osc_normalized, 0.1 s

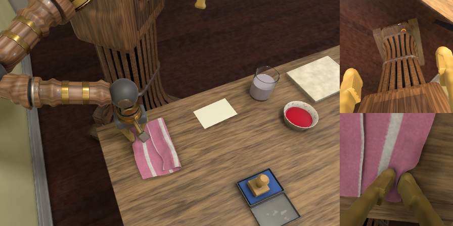R 276 -425 14, 0 0 -100, -78 -63 0, 7. L 361 -50 294, 0 0 -100, 0 -100 0, 100. Camera 546 -746 709, -24 52 -82, 92 38 -3

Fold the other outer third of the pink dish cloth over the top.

[0.009, 0.005, 0.001, -0.004, -0.004, -0.001, 0.92, 0.000, 0.000, 0.000, 0.000, 0.000, 0.000, -1.00]
